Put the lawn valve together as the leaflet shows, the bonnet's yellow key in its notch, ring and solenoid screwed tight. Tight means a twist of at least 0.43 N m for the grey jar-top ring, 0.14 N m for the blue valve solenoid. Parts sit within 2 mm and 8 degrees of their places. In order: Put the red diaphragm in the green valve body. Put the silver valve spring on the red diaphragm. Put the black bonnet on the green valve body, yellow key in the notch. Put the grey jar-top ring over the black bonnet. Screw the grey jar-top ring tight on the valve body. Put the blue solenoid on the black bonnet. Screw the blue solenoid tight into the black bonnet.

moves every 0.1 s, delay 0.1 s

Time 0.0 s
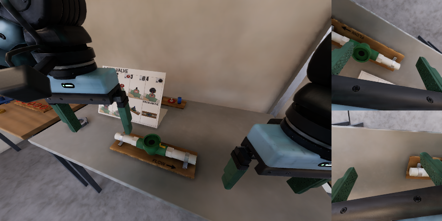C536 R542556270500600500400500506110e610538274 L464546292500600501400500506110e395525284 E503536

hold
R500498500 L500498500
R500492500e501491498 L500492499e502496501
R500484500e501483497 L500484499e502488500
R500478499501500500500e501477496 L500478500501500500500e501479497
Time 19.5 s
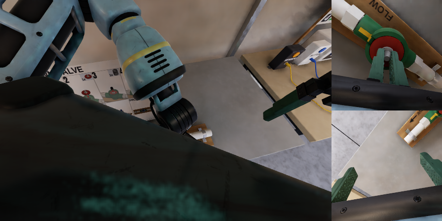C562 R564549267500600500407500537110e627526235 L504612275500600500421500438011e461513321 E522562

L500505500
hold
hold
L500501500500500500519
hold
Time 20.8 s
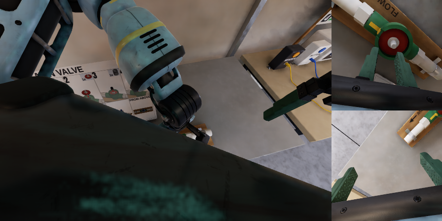C562 R564549267500600500407500537110e627525235 L506604281500600500421500438030e455508322 E522562

L514499551e486506505
L512500551
L510499552500500500500
L506499552
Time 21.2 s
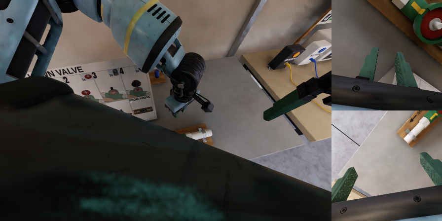C562 R564549267500600500407500537110e627525235 L512603303500600500421500438030e448510324 E522562

L502500552
L499500552500500500500e492510504
L495500552e492507503
L491500552
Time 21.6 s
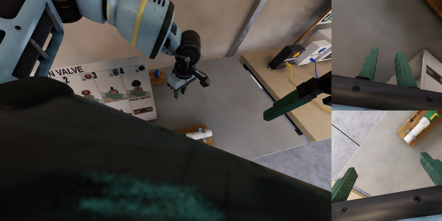C562 R564549267500600500407500537110e627526235 L513602329500600500421500438030e443516326 E522562

L488500552
L487500551
L485500550500500500500
L483500549
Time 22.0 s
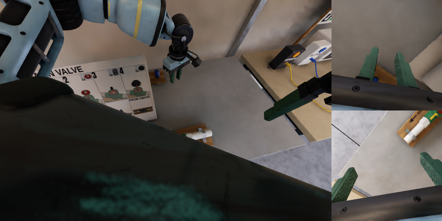C562 R564548267500600500407500537110e627525235 L509602348500600500421500438030e440520327 E522562

L478500547
L471501543
L464500538e487505501
L458500531e480502500
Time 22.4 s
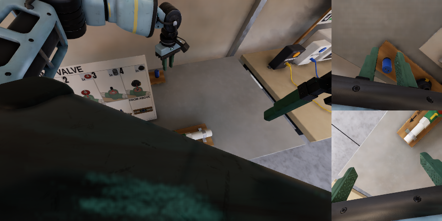C562 R564548267500600500407500537110e627525235 L499602369500600500421500438030e438525328 E522562

L454500525e473503499
L451502519e470502498
L449503514e467500496
L448505508500500500500e465501495
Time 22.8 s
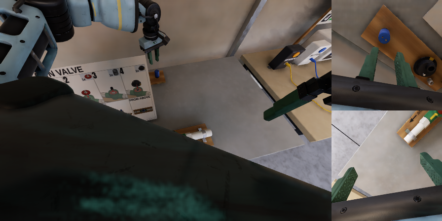C562 R564549267500600500407500537110e627526235 L477603381500600500421500438030e424527328 E522562

L448507503e462502492
L449511499e461503489
L449515494e463504489
L450516491
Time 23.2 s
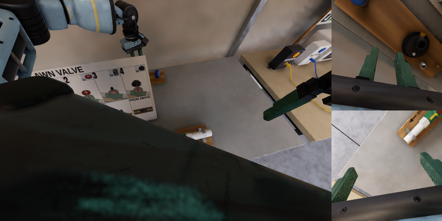C562 R564549267500600500407500537110e627526235 L454607382500600500421500438030e407528324 E522562

L451515489
L451517487
L457515489e468512483
L466512491
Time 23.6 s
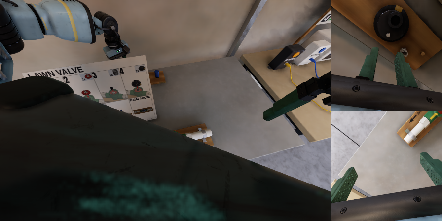C562 R564549267500600500407500537110e627526235 L436613377500600500421500438030e395530318 E522562

L479507495
L492503498
hold
hold
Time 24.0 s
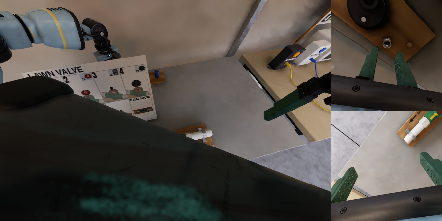C562 R564548267500600500407500537110e627525235 L426616375500600500421500438030e388533314 E522562

hold
L501511499
L503523498
L502527498
